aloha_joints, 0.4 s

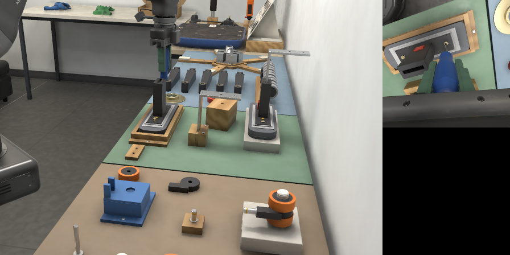R joints -3 44 68 0 68 -110, 642 -36 934, 0 0 -100, 92 39 0, 27. Torso joints 414. Base. Camera -200 -957 1267, 67 63 -40, 70 -72 3
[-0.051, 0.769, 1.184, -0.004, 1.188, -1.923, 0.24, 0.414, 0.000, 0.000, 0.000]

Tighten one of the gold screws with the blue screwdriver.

[-0.052, 0.769, 1.192, -0.003, 1.176, -0.984, 0.00, 0.414, 0.000, 0.000, 0.000]
